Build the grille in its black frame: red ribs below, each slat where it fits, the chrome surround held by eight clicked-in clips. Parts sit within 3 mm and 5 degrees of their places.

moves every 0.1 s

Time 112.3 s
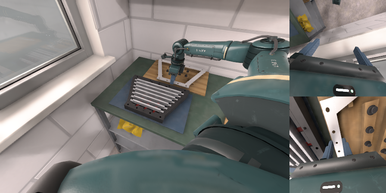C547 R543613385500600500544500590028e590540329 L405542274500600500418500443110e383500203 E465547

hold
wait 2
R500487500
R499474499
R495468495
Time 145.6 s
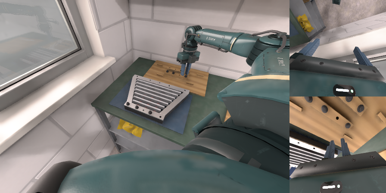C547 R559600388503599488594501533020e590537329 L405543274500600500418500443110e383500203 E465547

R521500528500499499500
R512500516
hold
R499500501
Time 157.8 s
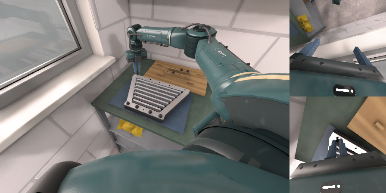C547 R488600394500600499594500534010e544536344 L405542274500600500418500443110e383499203 E465547

R498509502
R499509501
R500511500
R500512500
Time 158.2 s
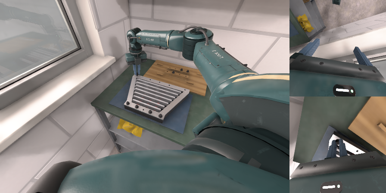C547 R488604394500600500594500534010e543538344 L405542274500600500418500443110e383499203 E465547

R500513500
R500512500
R500511500
hold
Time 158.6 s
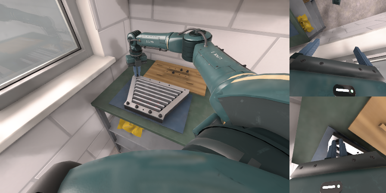C547 R488606394500600500594500533010e543539345 L405542274500600501418500443110e383500203 E465547

R499504500
R499499500
R499497500
hold
hold
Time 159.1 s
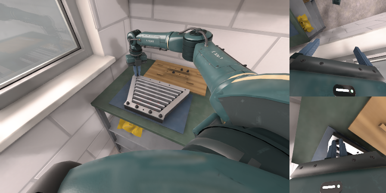C547 R488606394500600499594500534010e543539344 L405542274500600500418500443110e383499203 E465547

R499497500501500500510
hold
R500499500
hold
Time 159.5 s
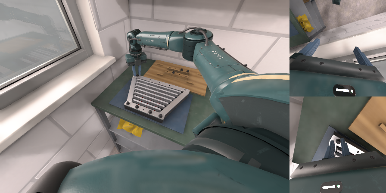C547 R488605394500600500594500534020e543538344 L405542274500600500418500443110e383499203 E465547

hold
hold
R504487501
R511476502
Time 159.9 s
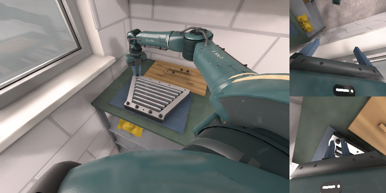C547 R488603394500600500594500534020e544538344 L405542274500600500418500443110e383499203 E465547

R526480506
R541493508
R548500511
R549501511
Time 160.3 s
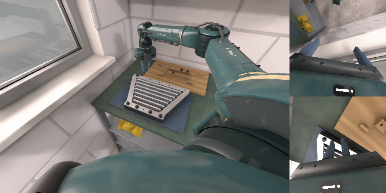C547 R501598397500600500594500533020e555535343 L405542274500600500418500443110e383500203 E465547

R549501510
R549502510e526497494
R548502511
R548501511
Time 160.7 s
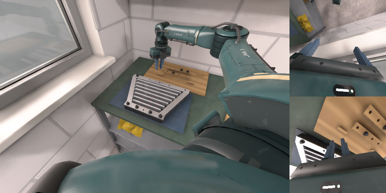C547 R524599402500600500594500534020e567535341 L405542274500600500418500443110e383500203 E465547

R548502510
R547502510
R541501509
R532501507
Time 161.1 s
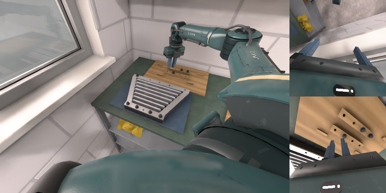C547 R543600406500600500594500534020e574536338 L405542274500600500418500443110e383500203 E465547

R518500504
hold
hold
hold
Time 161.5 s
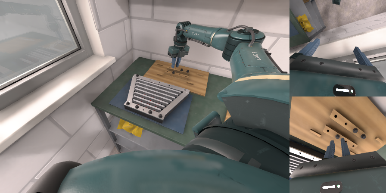C547 R548600407500600500594500534020e575536338 L405542274500600500418500443110e383500203 E465547

R499511500
R499521500
R500525500499500500500
R500521501
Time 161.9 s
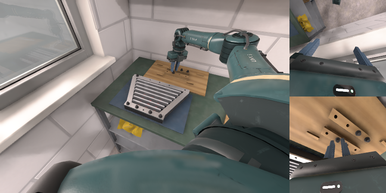C547 R548607407500600500594500534020e574539338 L405542274500600500418500443110e383500203 E465547

R500512500
hold
hold
R500500500
R500500500500500500480
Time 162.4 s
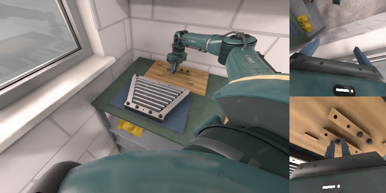C547 R548610407500600500594500534020e574540338 L405542274500600500418500443110e383500203 E465547

hold
R500500500
hold
hold
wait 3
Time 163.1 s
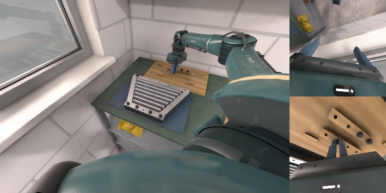C547 R548610407500600500594500534010e573540338 L405542274500600500418500443110e383500203 E465547

R500485500
R498470499
R488463493
R477468486
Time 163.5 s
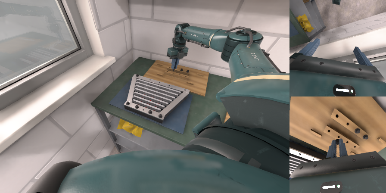C547 R547602407500600500594500534010e575537338 L405542274500600500418500443110e383500203 E465547

R466481481
R459494477
R456500475e495497502
R455500474e492495503
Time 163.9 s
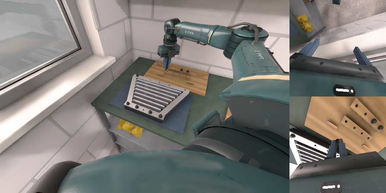C547 R530595397500600500594500534010e575534338 L405542274500600500418500443110e383500203 E465547

R454500474
R457502475
R464509480
R473515485
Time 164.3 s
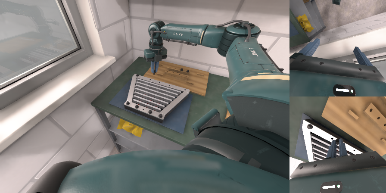C547 R514595387500600500594500534010e570533340 L405542274500600500418500443110e383499203 E465547

R485512492
R495505497
hold
hold
